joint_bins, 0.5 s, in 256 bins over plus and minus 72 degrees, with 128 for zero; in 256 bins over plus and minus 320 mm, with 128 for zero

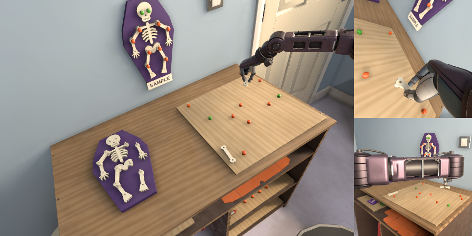R joints 79 89 -86 68 91 -47 3, 431 -617 85, 0 1 -100, 92 -40 -1, 5, tips 13 24 105, 14 45 106, 6 37 60, -8 34 53, -18 34 48. Torso joints 606. Base. Camera 578 185 640, 17 -70 -69, -98 -11 -13

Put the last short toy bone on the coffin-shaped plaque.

130 107 131 120 79 95 218 2 128 128 128 128 128 128 128 128 128 128 128 128 128 128 128 128 128 128 128
